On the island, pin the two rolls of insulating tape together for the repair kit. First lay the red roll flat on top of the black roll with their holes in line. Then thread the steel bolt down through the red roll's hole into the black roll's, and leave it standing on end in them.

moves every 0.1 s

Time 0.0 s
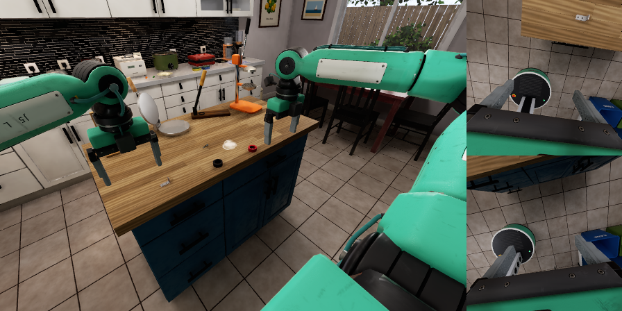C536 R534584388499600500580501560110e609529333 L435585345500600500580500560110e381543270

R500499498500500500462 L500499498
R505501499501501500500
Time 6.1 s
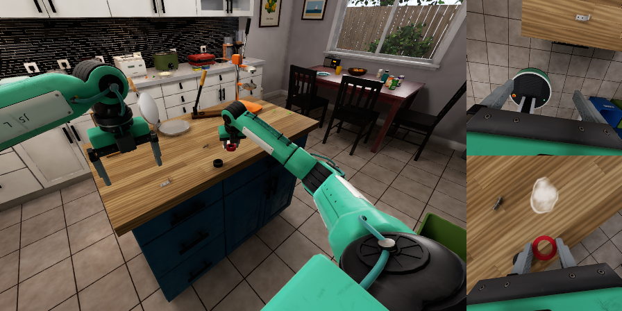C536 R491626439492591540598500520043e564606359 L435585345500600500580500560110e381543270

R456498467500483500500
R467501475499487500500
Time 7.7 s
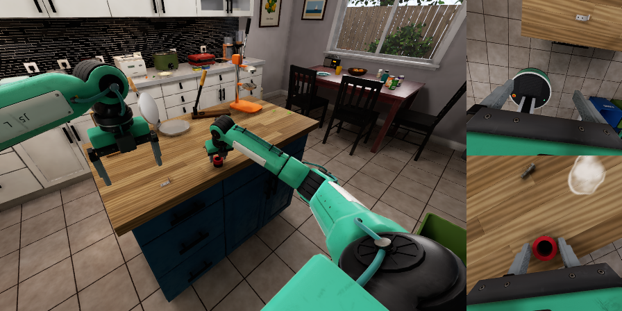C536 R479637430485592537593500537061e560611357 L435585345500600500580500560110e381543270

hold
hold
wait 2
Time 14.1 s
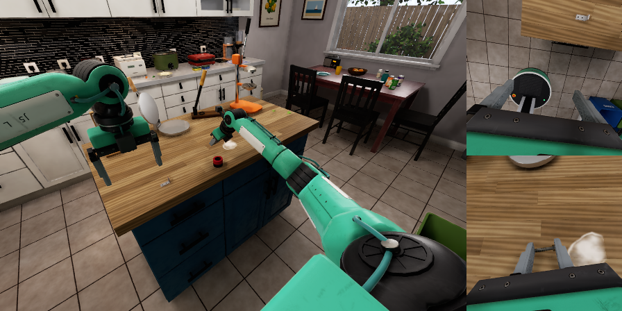C536 R475631456455578544569499573036e556609359 L435584345500600500580500560110e381542270

R547504469500519501500
R544513471499519500500
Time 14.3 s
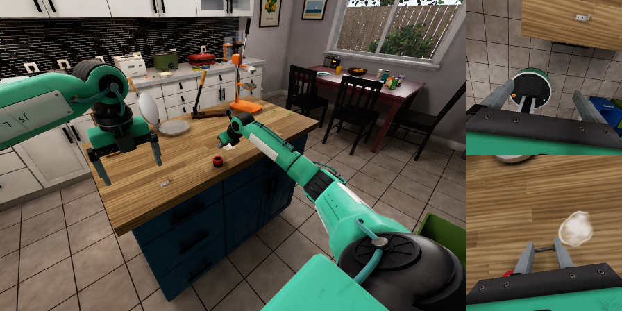C536 R485632450460577550578500563036e568612354 L435584345500600500580500560110e381543270

R538518475499517500500
R526519484500513500500
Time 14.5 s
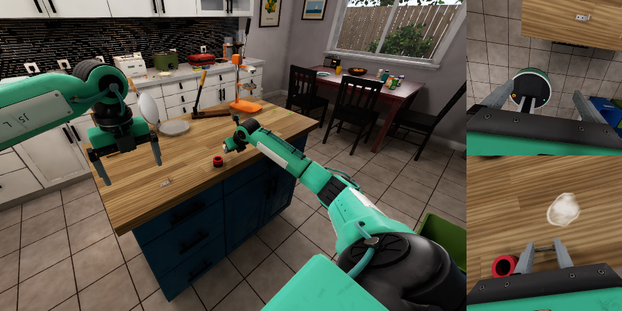C536 R494636445467578554585500552036e576614350 L435584345500600500580500560110e381543270

R513517492500508500500e510504493
R504511497500504500500
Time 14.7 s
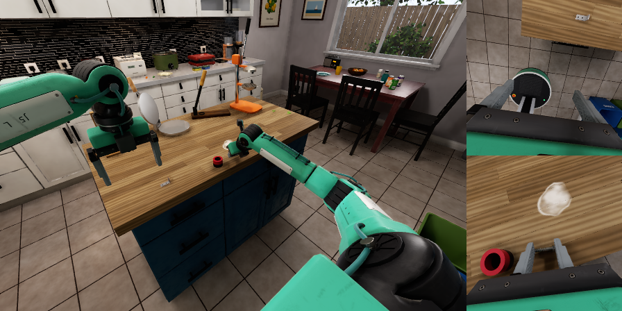C536 R497640443470578556589500546036e579615348 L435584345500600500580500560110e381543271

R501505498500502500517
hold
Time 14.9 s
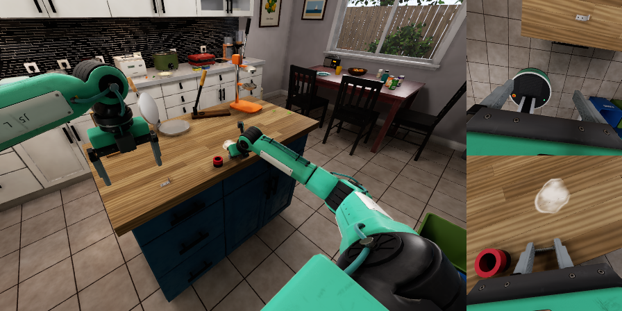C536 R497642443471578556589500545037e580615348 L435585345500600500580500560110e381543270

hold
hold
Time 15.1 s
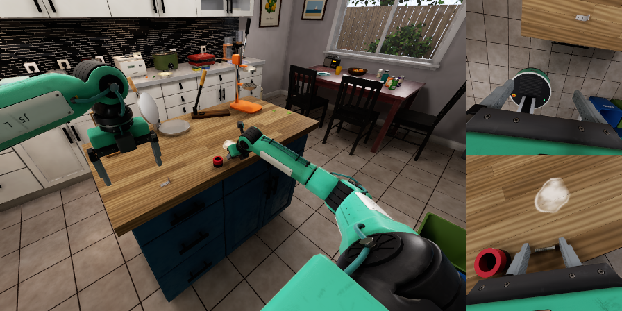C536 R497642443471578556589500545053e580615348 L435585345500600500580500560110e381543270

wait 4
R499499499
R499499500
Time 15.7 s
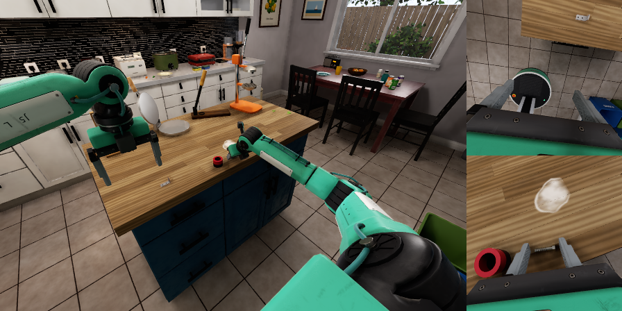C536 R497642443471578556589500545053e580615348 L435585345500600500580500560110e381543270

hold
hold
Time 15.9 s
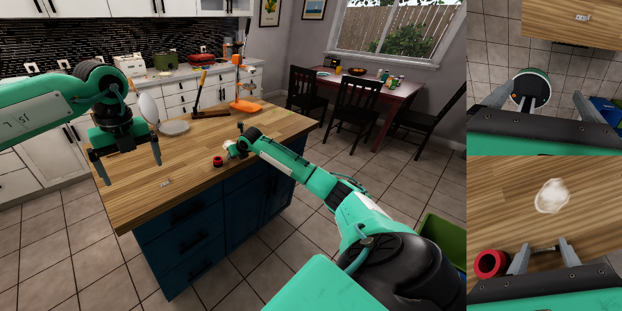C536 R497642443471578556589500545053e579615348 L435585345500600500580500560110e381543270

hold
R500496498
R500494498500499499500
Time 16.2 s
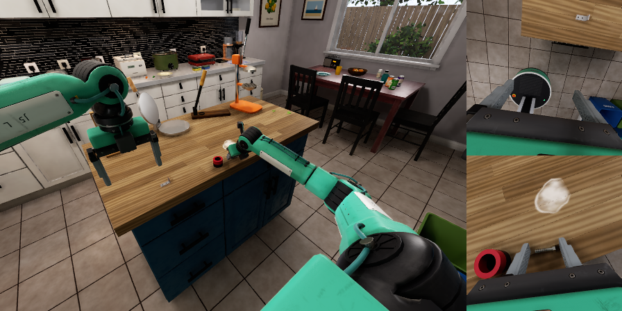C536 R497642443471578556589500545053e579615348 L435585345500600500580500560110e381543270

R499492498499494499500
R499490498499489499500
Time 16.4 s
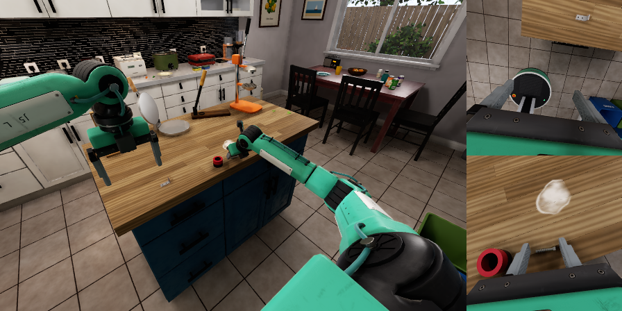C536 R497640443470578555588500548053e580614349 L435585345500600500580500560110e381543270

R499488498498482498500
R499487497497476497500
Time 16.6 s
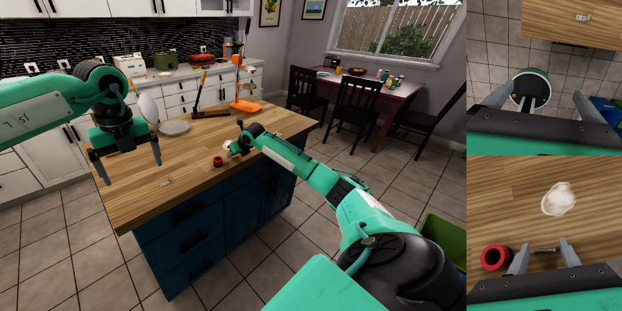C536 R497638443465579550581500558053e580612349 L435585345500600500580500560110e381543270

R500487497496474497500
R501488497497473497500
